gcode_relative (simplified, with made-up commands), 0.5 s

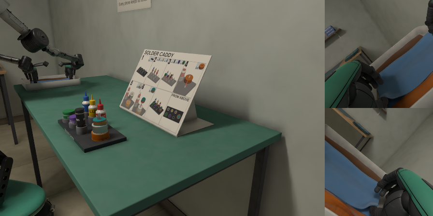R 595 -185 44, 26 33 -91, 53 74 42, 27, tips 15 26 124, 21 68 125, 4 68 125, -13 68 122, -27 69 109. L 433 -55 44, 35 21 -91, -72 -57 -40, 27, tips 15 -25 124, 21 -68 125, 4 -68 125, -13 -68 122, -28 -70 109. Base. Camera -794 -1180 334, 93 22 -30, 24 -97 0

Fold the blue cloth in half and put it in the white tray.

T1 G91 G1 X-7.5 Y-8.6 Z4.8 A-5.9 B5.1 C-0.3 S26.3
T2 G91 G1 X-7.2 Y-8.0 Z5.8 A-5.9 B5.2 C-0.2 S26.6
